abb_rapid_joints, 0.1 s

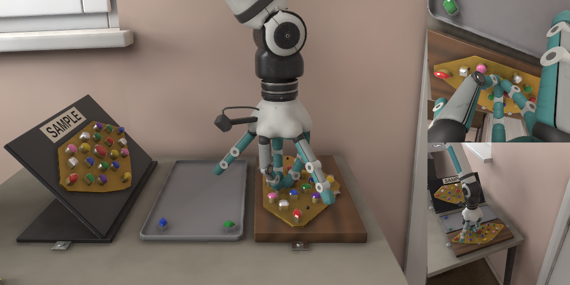R joints -14 66 77 0 37 -40, 651 148 782, 0 0 -100, 58 81 0, 3, tips 0 -9 145, 109 -36 133, 7 8 146, -6 7 146, -108 -35 134. Torso joints 759. Base. Camera 598 -587 1100, -8 95 -31, 100 6 -5
MoveAbsJ [-14.0,66.0,77.4,0.0,36.5,-40.4], vmax, fine, tool0;
g_MoveTo 3.4;
Set_thumb [0.0,-8.9,144.9];
Set_index [109.0,-35.6,132.8];
Set_middle [7.4,7.6,146.0];
Set_ring [-6.0,7.5,145.6];
Set_little [-107.6,-35.0,133.8];
Set_torso [758.6];
Set_base [0.0,0.0,0.0];

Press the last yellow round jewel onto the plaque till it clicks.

MoveAbsJ [-14.0,66.5,77.4,0.1,36.3,-40.4], vmax, fine, tool0;
g_MoveTo 0.0;
Set_thumb [0.0,-6.9,144.3];
Set_index [108.0,-35.1,133.3];
Set_middle [4.6,6.8,145.5];
Set_ring [-4.8,6.6,145.2];
Set_little [-107.2,-35.1,134.1];
Set_torso [757.2];
